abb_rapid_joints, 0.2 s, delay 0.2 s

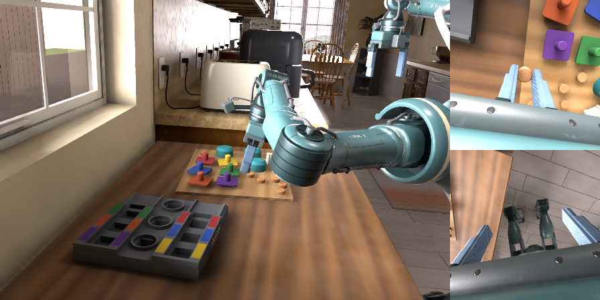R joints 146 12 -116 75 -35 97 -127, 414 -47 298, 0 0 -100, 0 -100 0, 110. L joints 82 105 -64 127 89 -100 77, 292 476 89, 14 20 -97, 83 -56 0, 22. Torso joints 245. Base. Camera -530 900 416, 87 -39 -30, -39 -92 4
T_ROB_R: MoveAbsJ [146.4,12.1,-116.1,74.8,-35.3,97.5,-127.0], vmax, fine, tool0;
T_ROB_R: g_MoveTo 110.0;
T_ROB_L: MoveAbsJ [81.8,104.9,-63.9,126.5,88.9,-100.3,77.0], vmax, fine, tool0;
T_ROB_L: g_MoveTo 21.8;
Set_torso [245.2];
Set_base [0.0,0.0,0.0];

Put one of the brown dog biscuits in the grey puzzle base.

T_ROB_L: MoveAbsJ [83.8,115.3,-67.5,116.3,88.1,-96.4,56.8], vmax, fine, tool0;
T_ROB_L: g_MoveTo 18.9;
